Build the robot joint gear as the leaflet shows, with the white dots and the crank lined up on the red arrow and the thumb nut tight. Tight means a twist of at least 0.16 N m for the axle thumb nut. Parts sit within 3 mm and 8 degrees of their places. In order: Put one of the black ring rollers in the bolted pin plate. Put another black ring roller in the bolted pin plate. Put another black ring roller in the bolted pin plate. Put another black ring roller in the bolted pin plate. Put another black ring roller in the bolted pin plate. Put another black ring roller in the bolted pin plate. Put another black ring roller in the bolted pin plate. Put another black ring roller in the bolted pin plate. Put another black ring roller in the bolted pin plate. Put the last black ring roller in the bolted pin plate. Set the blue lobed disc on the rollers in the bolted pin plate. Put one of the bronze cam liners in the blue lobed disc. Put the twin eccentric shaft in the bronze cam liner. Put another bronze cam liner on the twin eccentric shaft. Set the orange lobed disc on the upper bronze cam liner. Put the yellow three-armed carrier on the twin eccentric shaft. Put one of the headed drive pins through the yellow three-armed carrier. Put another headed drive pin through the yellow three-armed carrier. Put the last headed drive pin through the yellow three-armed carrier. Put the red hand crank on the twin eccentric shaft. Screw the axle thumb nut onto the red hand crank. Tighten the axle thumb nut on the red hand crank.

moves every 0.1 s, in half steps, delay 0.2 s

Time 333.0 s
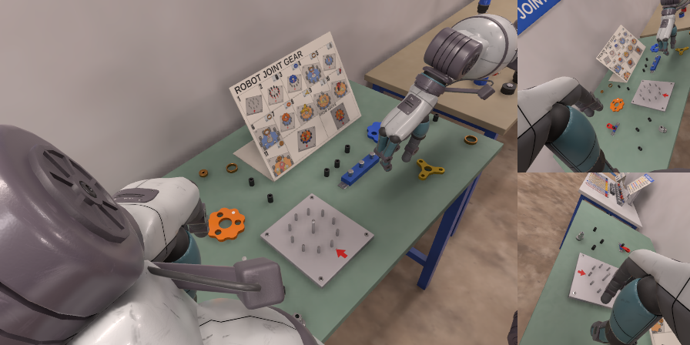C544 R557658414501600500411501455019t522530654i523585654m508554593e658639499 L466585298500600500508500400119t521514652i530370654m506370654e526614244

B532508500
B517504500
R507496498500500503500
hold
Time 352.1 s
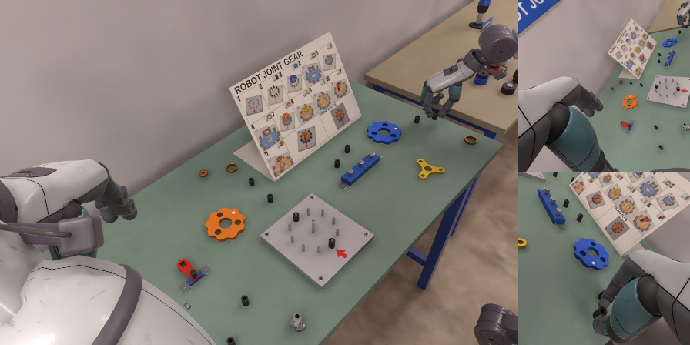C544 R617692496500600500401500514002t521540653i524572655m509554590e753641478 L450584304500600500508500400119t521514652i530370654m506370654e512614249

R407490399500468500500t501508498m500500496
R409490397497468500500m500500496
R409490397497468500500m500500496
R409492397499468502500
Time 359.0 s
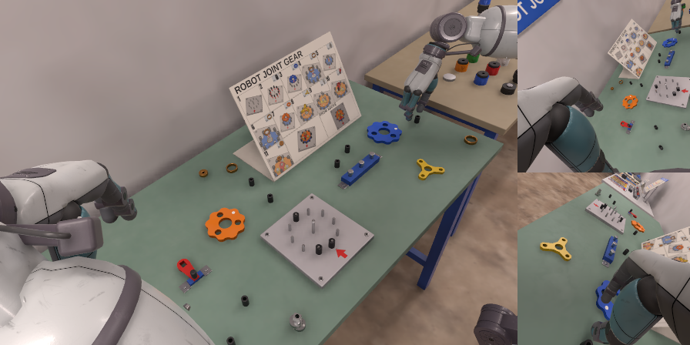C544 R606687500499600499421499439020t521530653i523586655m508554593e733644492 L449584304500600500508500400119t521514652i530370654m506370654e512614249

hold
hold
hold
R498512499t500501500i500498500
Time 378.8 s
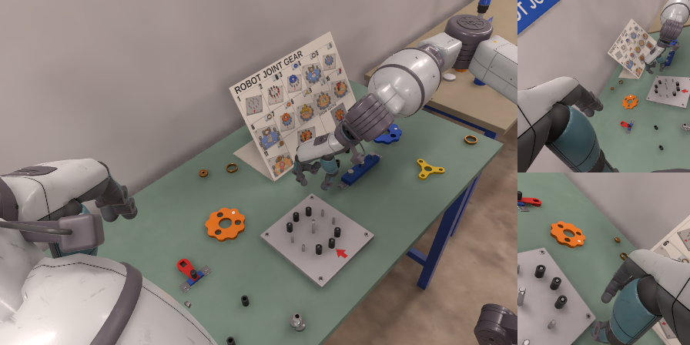C544 R521687431499600500406499535020t521530653i523586655m509555592e633633500 L449584304500600500508500400119t521514652i530370654m506370654e512614249

R572498613498490499500e639510531
R574500611498490499500e632514520
R573500609498490499500e629514512
R570504603498492499500e621518505
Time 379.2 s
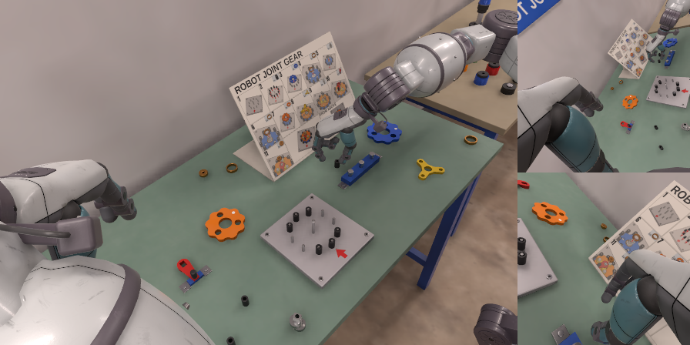C544 R536687455499600499404500528020t521530653i523586655m509554593e662636507 L449584304500600500508500400119t521514652i530370654m506370654e512614249

R551518579500494500500e587516500
R531534550500496500500
R513528522
hold
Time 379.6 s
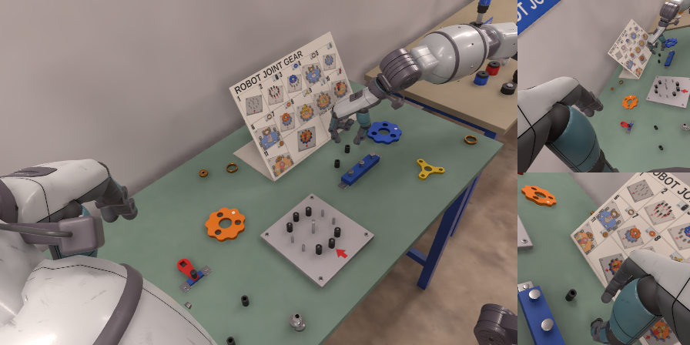C544 R547690472499600499403500523020t521530653i523586655m509554593e682640508 L450584304500600500508500400119t521514652i530370654m506370654e512614249

hold
hold
R499512502501500498500t500502500i500499500
R497524503503500497500t500505500i500496500
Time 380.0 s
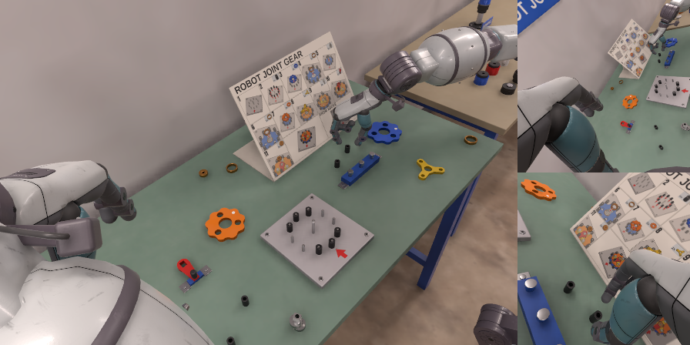C544 R548692472500600499403500523020t521530653i523586655m509554593e683640508 L449584304500600500508500400119t521514652i530370654m506370654e512614249

R497530503
R499526502t500505500i500495500
R501516498t500504500i500495500
R501506498t500504500
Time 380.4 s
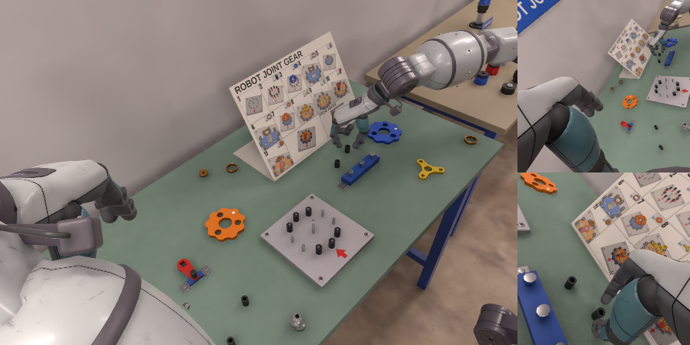C544 R547697473501600500403501523013t521535653i523582655m509554593e681642508 L449585304500600500508500400119t521514652i530370654m506370654e512614249

R500500500502500501500t500504500i500495500
Rt500504500i501495500
Rt500504500i501495500
Rt500504500i501495500
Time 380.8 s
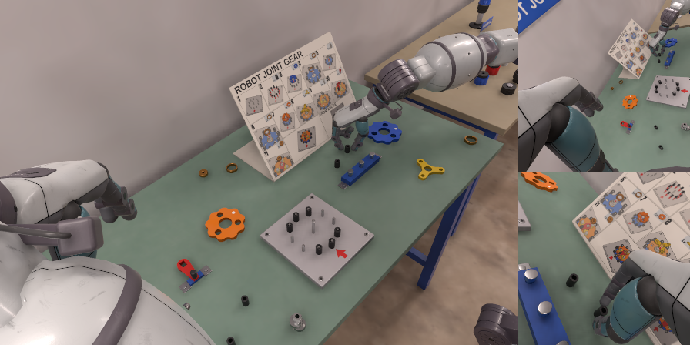C544 R548698473501600500403500523005t521540653i524577655m509554593e682643508 L449584304500600500508500400119t521514652i530370654m506370654e512614249

Rt500500499i500499500
R500496500t500503499i500496499m500500499
R496474492t501507498i501493498m500500496
R491450479500498500500t501509498i501491497e484474500
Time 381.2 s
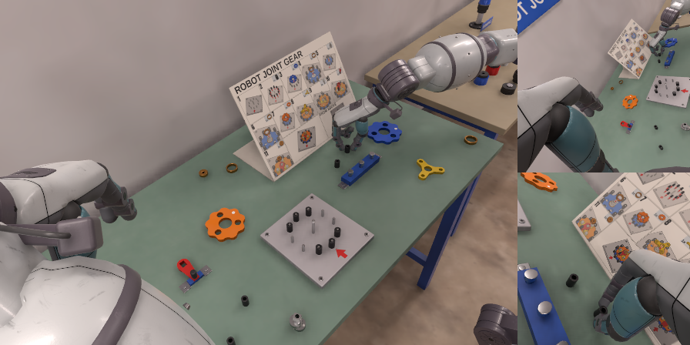C544 R548698473501600500403500523003t521541653i524574655m509554593e682643508 L449584304500600500508500400119t521514652i530370654m506370654e512614249

R477450447500482500500m500500496
R464464412500466500500t501509497i502491497m500500496
R455480392498458499500m500500496
R450486385498458499500i501492498m500500496e412488496
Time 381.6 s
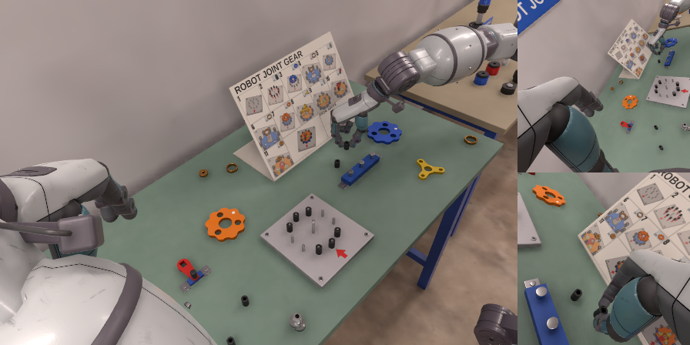C544 R543688462500600501401500511002t521542653i524573655m509555587e674639508 L450584304500600500508500400119t521514652i530370654m506370654e512614249

R449486381500458500500t501509498m500500496e403486491
R450484379500458500500e401484487
R450484379499458502500i501491497m500500496e396492481
R450486382497456500500e399494478
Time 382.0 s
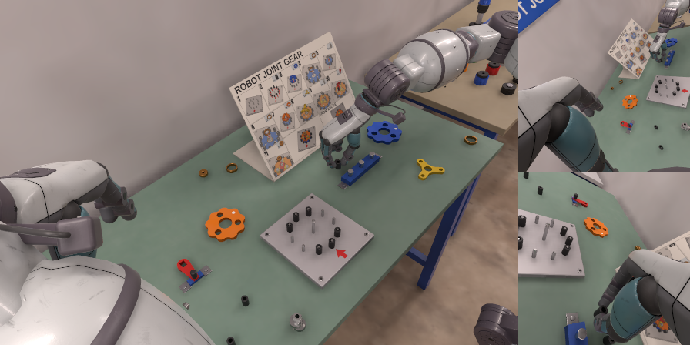C544 R533685437501600501402501480002t521542653i524574655m509555583e654636506 L449584304500600500508500400119t521514652i530370654m506370654e512614249

R450488385498456499500e395496472
R454492393500460500500m500501498e399498468
R469514425499474502500e430512475
R484528460499488502500e468514489
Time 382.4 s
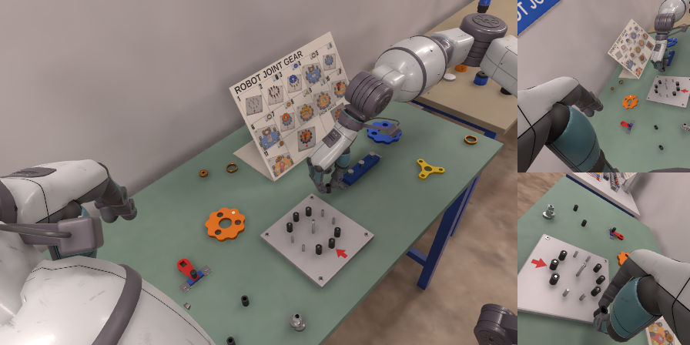C544 R523683413501600502413501451002t521542653i524573655m509555580e632635500 L449585304500600500508500400119t521514652i530370654m506370654e512614249

R496526486497496500500
R500510497
hold
hold
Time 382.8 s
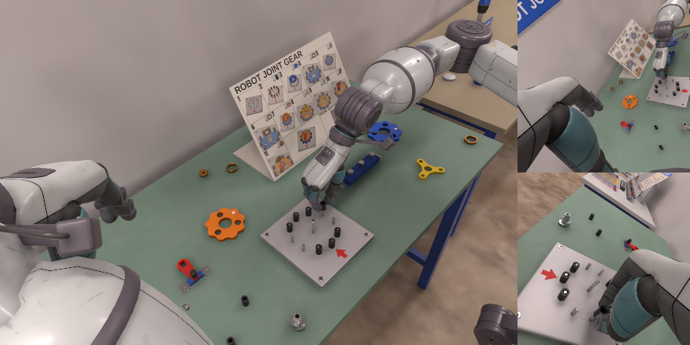C544 R521687407501600501416501446002t521542653i524573655m509556579e627637498 L449584304500600500508500400119t521514652i530370654m506370654e512614249

hold
R499502502
R499510502
R499518502
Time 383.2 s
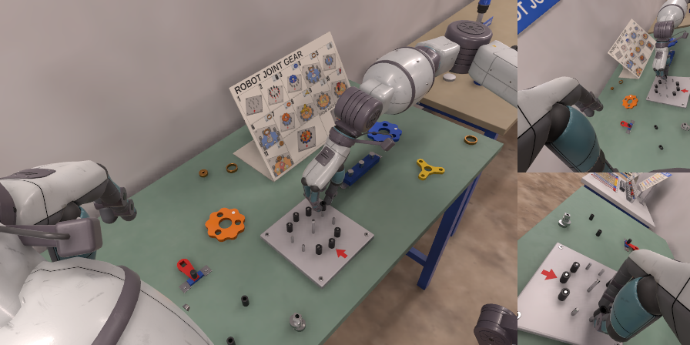C544 R521687407500600500416501446002t521542653i524573655m509556579e627637498 L449585304500600500508500400119t521514652i530370654m506370654e512614249

R500532500
R500542500
R500530500
R500510500
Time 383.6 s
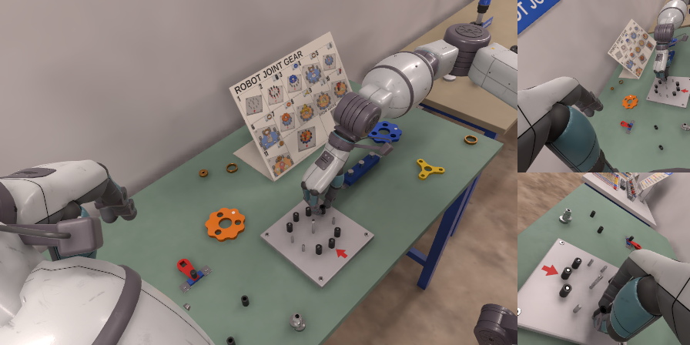C544 R520693407501600500416501446002t521542653i524573655m509556578e627641499 L449584304500600500508500400119t521514652i530370654m506370654e512614249

hold
hold
R500502500500498500500t501507498i501494498
Rt500502499i500498499
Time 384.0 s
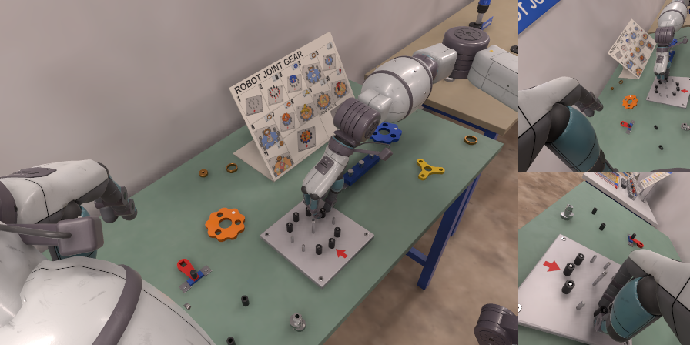C544 R520694407500600500416500446002t521542653i524573655m509556578e627641499 L449584304500600500508500400119t521514652i530370654m506370654e512614249

Rt500499500i500501500
R500502500500502500500
Rt500499500i500501500
Ri500501500
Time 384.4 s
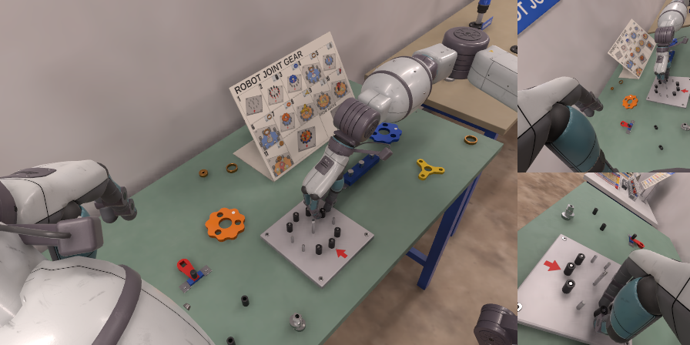C544 R520695407500600500416500446004t521540653i524574655m509556578e627641499 L449584304500600500508500400119t521514652i530370654m506370654e512614249

Rt500497500i499503500
R500494500t501493500i499507500m500499503
R498470499t501491500i499510500m500500505e498478499
R495442493i499508500m500499510
R484422479
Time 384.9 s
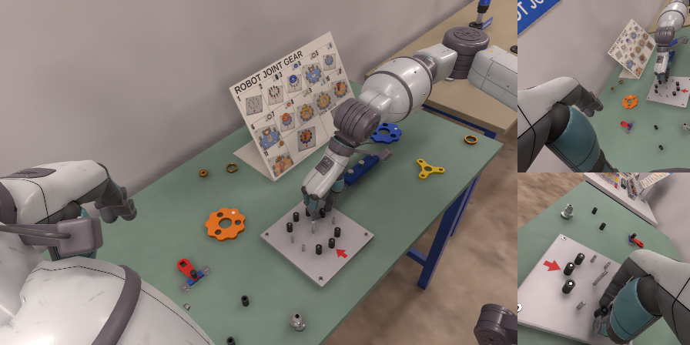C544 R521694407500600500416501446011t521535653i523579655m509555580e627640499 L449585304500600500508500400119t521514652i530370654m506370654e512614249

R469424456t500499500m500501505
R447450427500502500500m500500503e420462456
R429484404500504500500m500499504e400472442
R420506393502506501500m500499504e390482429
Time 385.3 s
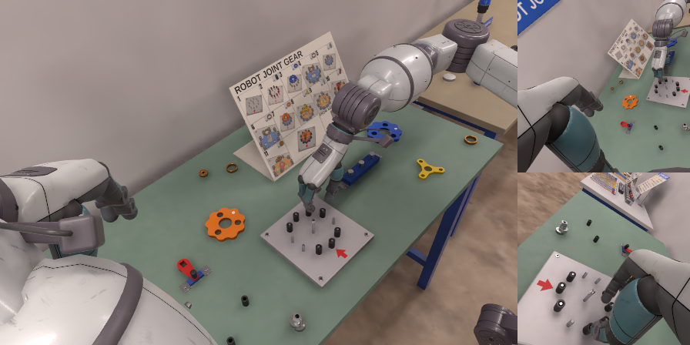C544 R516679401500600500416500446020t522530653i523586655m509555589e617632493 L450584304500600500508500400119t521514652i530370654m506370654e512614249

R418512389502506501500e389492420
R421516386500504503500e395496414
R421520386500504503500e400498408
R416516388500504503500e406498403
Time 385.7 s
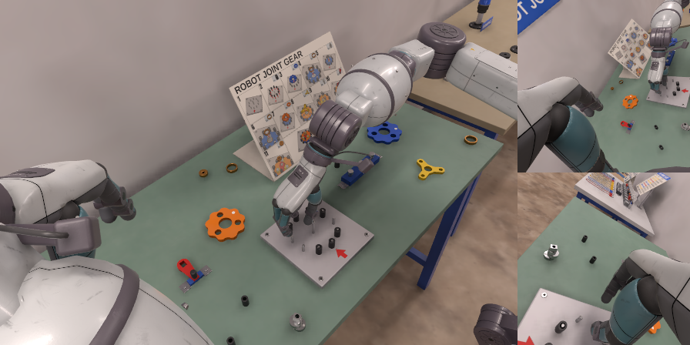C544 R500680378501600500414501449019t522530653i523586655m509554593e594629477 L449585304500600500508500400119t521514652i530370654m506370654e512614249

R416518388500504503500e413508401
R419518388499506504500e420508396
R419518388e427510391
R419514388499504504500e430506381
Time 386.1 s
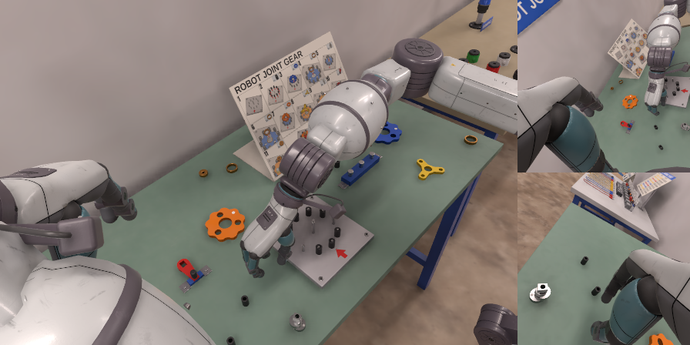C544 R483683355501600500413501451019t522530653i523586655m509554593e575630455 L449585304500600500508500400119t521514652i530370654m506370654e512614249

R424520394500504503500e440514385
R442532420500504503500e457520409
R463542451e475526445
R480528480499502504500e491518479
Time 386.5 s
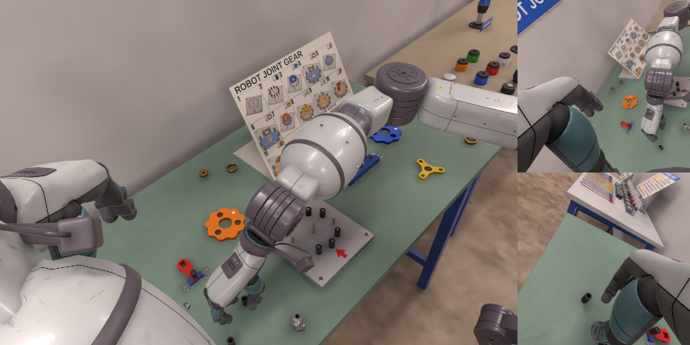C544 R467687332501600500411501454019t522530653i523586655m509554593e563633431 L449584304500600500508500400119t521514652i530370654m506370654e512614249

R493512496e498506496
hold
hold
hold
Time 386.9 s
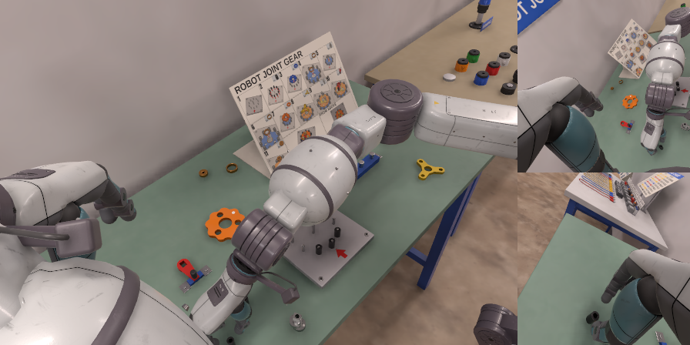C544 R463692327500600500411500455019t522530653i523586655m509554593e561634428 L449584304500600500508500400119t521514652i530370654m506370654e512614249

hold
hold
R499502502
hold
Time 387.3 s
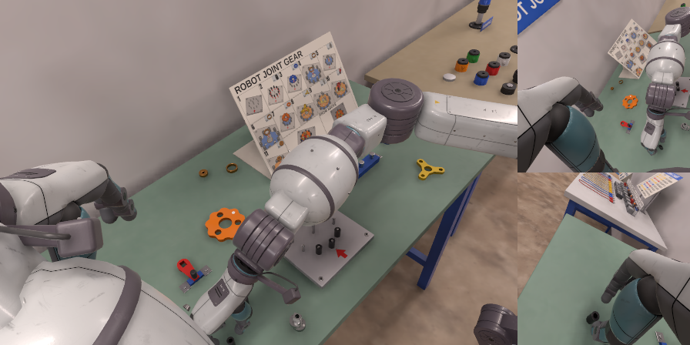C544 R463692327500600500411500455019t522530653i523586655m509554593e561634428 L449585304500600500508500400119t521514652i530370654m506370654e512614249

hold
hold
R504510498t500503500i500497500
R510522498t500504500i501495500
R507528498t500504500
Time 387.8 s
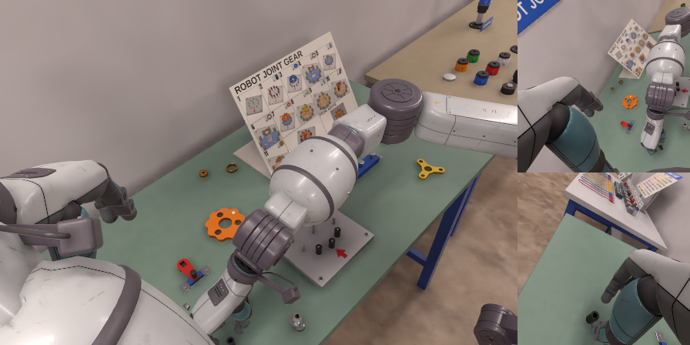C544 R463692327500600500411500455019t522530653i523586655m509554593e561635428 L449584304500600500508500400119t521514652i530370654m506370654e512614249

R503526500t500504500i501495500
R500516500i500496500
R500506500t500503500i500496500
Rt499503500i500495500
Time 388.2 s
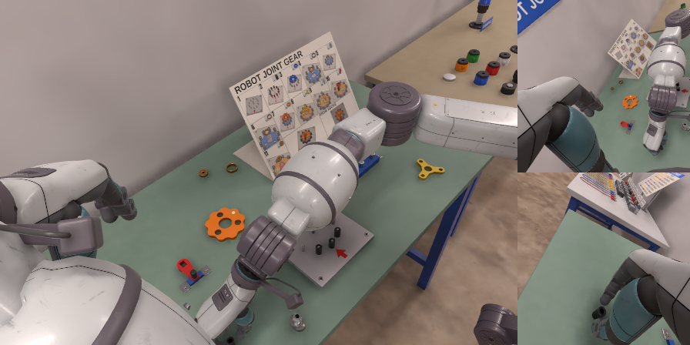C544 R465698327500600500411500455011t522535653i524580655m509554593e561638429 L449584304500600500508500400119t521514652i530370654m506370654e512614249

Rt499504500i500495500
Rt500504500i501495500
R502496501t500504500i500495500
R511478515500498500500t501500500i500499500
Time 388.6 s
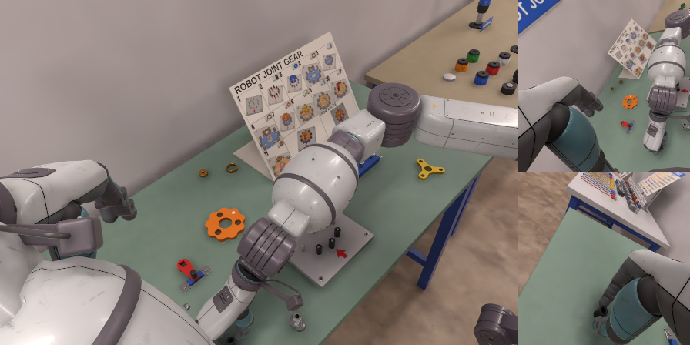C544 R464698327500600500411500455005t521539653i524574655m509554593e561638429 L449584304500600500508500400119t521514652i530370654m506370654e512614249

R526458535t501503499i501496499m500500499e518472541
R550458568500496500500t501507498i501493497m500499496e537468578
R575468594500494500500t500509497i501491497e555478609
R586476612498494499500i501492497m500500496e570486624
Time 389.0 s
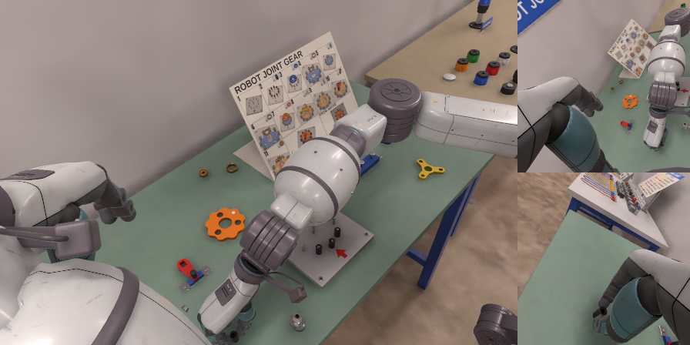C544 R468692332499600500411499454003t522540653i524573655m509554592e565633438 L449585303500600500508500400119t521514652i530370654m506370654e512614249

R589480614500494497500t501509498i501492498m500500496e577490620
R587478615500494497500m500500496e585494616
R588478613500494497500m500500496e590496607
R586478612498494496500e597498602
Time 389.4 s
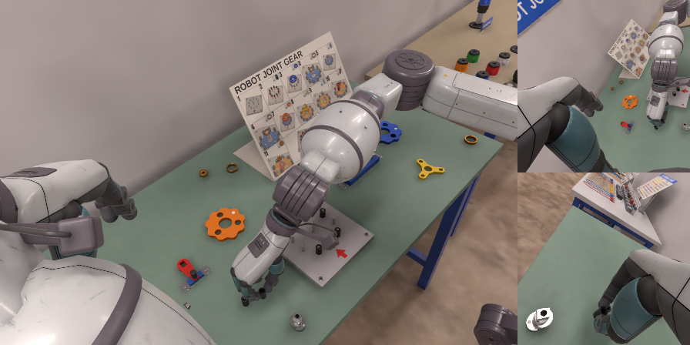C544 R486687355498600500413499450001t520541653i524572655m509554587e581631463 L449584304500600500508500400119t521514652i530370654m506370654e512614249

R582482605500492497500m500500496e596496588
R562508578501494496500
R537524547m500500496
R516530519
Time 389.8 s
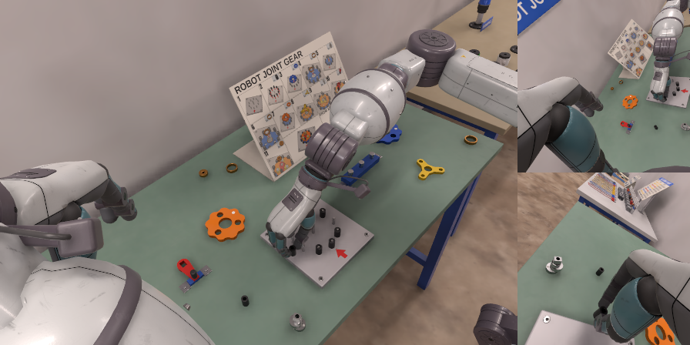C544 R503683377498600500416498446001t520541653i524572655m509554582e600631482 L449584304500600500508500400119t521514652i530370654m506370654e512614249

Rt502509498m500501498
R500502500
hold
hold
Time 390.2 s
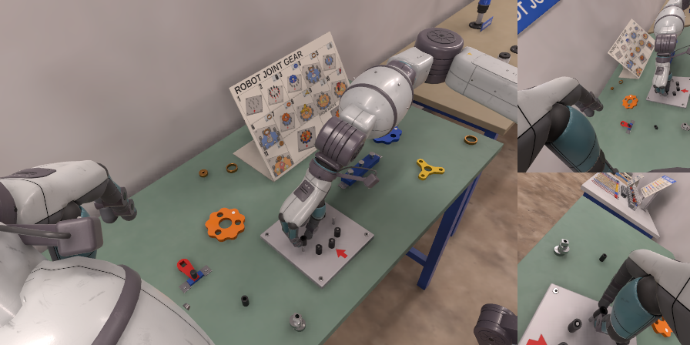C544 R506687381499600500416499446001t520541653i524572655m509554579e602633484 L449585304500600500508500400119t521514652i530370654m506370654e512614249

hold
R500500500
R502498501
hold
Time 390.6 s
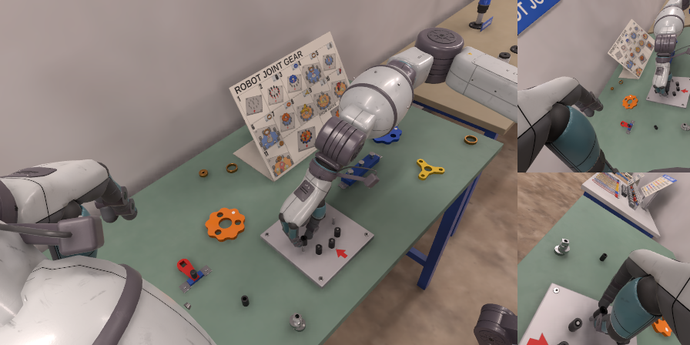C544 R506687381500600500416500446002t521541653i524572655m509555579e603633484 L449584304500600500508500400119t521514652i530370654m506370654e512614249

hold
hold
hold
R497502497
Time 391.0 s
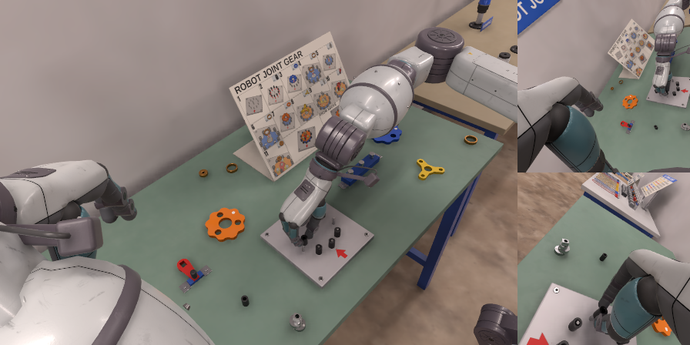C544 R506687381500600500416500446002t521541653i524572655m509555579e603633484 L449584304500600500508500400119t521514652i530370654m506370654e512614249

R495504496
R495508496
R498516499t503508498m500501499
R500532500
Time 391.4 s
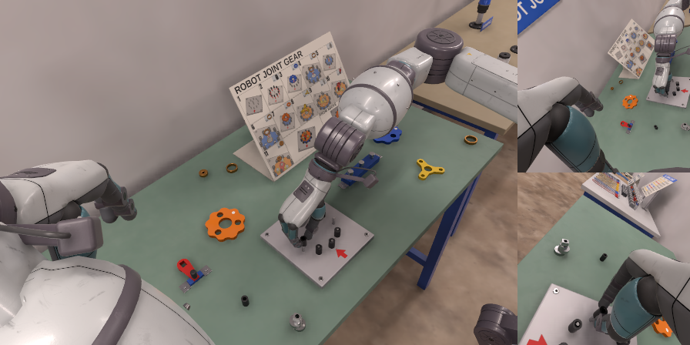C544 R506688381500600500416500446002t521541653i524572655m509555579e602634483 L449584304500600500508500400119t521514652i530370654m506370654e512614249

R502542501
R499530502
R500512500
hold
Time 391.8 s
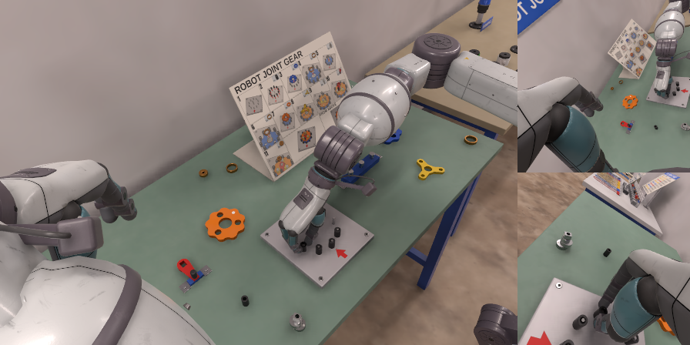C544 R506694381500600500416500446002t521541653i524572655m509556578e602638484 L449585304500600500508500400119t521514652i530370654m506370654e512614249

hold
R500502500500498500500t502507498i501494498
Rt500502499i500498499
Rt500499500i500501500
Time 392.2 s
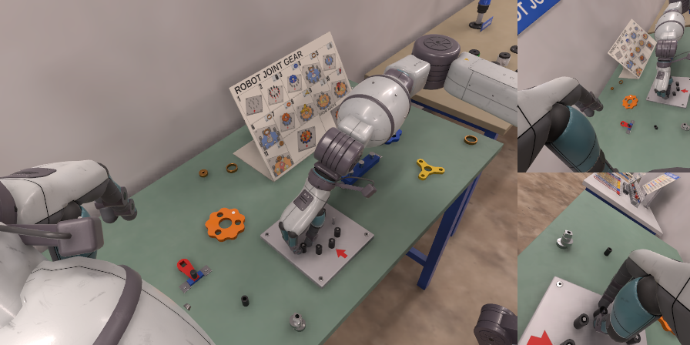C544 R506694381500600500416500445002t521541653i524572655m509556578e602638484 L449584304500600500508500400119t521514652i530370654m506370654e512614249

hold
R500502500500502500500t500499500i500501500
Ri500501500
Rt500497500i499503500
R500494500t501493500i499508500m500498503e500492500
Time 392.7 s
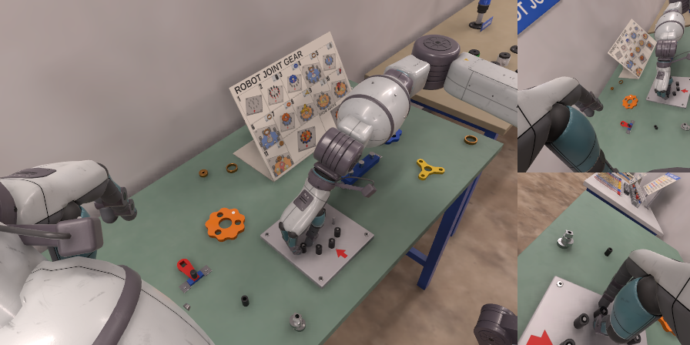C544 R506695381500600500416500446005t521539653i524574655m509556578e602638484 L449584304500600500508500400119t521514652i530370654m506370654e512614249

R500470500t501491500i499511500m500499505e500474497
R502442504t500493500i499509500m500499510
R509422523t499497500
R521426549t500499500m500500508
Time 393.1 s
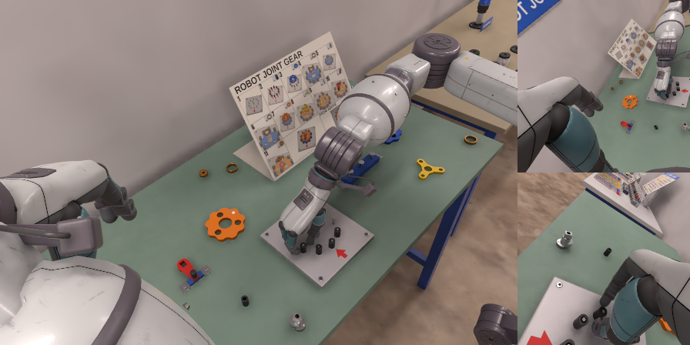C544 R506691381500600500416500446016t522532653i523583655m509554582e602634484 L449584304500600500508500400119t521514652i530370654m506370654e512614249

R534452581498502499500m499500505e567480541
R545486608498504499500e591496553
R550508623498506499500
R554516626500506497500m500501501
